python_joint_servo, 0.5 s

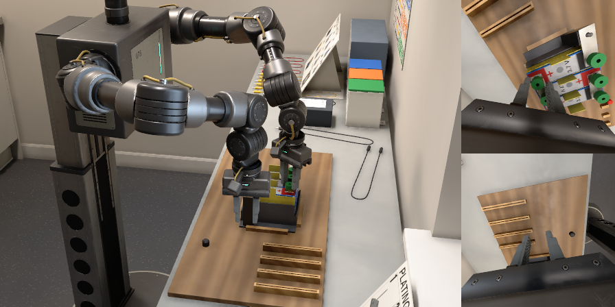R joints 105 40 -115 110 -72 6 59, 497 -294 188, 0 0 -100, -99 -16 0, 31. L joints 101 -13 -124 67 -59 23 -128, 557 -39 147, 0 0 -100, -85 53 0, 31. Torso joints 769. Base. Camera 798 -1446 1009, -25 84 -48, 96 28 -1
right.servo_j([1.839, 0.692, -2.015, 1.912, -1.252, 0.102, 1.030])
right.gripper.move(0.031)
left.servo_j([1.759, -0.233, -2.167, 1.176, -1.031, 0.401, -2.233])
left.gripper.move(0.031)
torso.move(0.769)
base.move(0.000, 0.000, 0.000)

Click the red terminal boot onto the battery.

right.servo_j([1.839, 0.691, -2.015, 1.910, -1.252, 0.103, 1.029])
left.servo_j([1.862, -0.010, -2.041, 1.631, -1.080, 0.266, -2.020])
